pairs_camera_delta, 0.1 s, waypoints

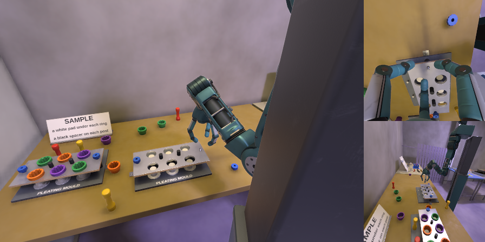R 91 71 695, 3 87 49, -42 45 -78, 49, tips 0 -33 152, 28 16 152, -29 17 153. Base. Camera 511, -3 -87 -49

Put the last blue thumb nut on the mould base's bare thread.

position x=+5 y=+1 z=-3 grip=+1 thumb thumb_x=+0 thumb_y=+0 thumb_z=+0 index index_x=+1 index_y=+0 index_z=+0 middle middle_x=+0 middle_y=+0 middle_z=+0 | base forward=+0 left=+0 turn_left=+0.0
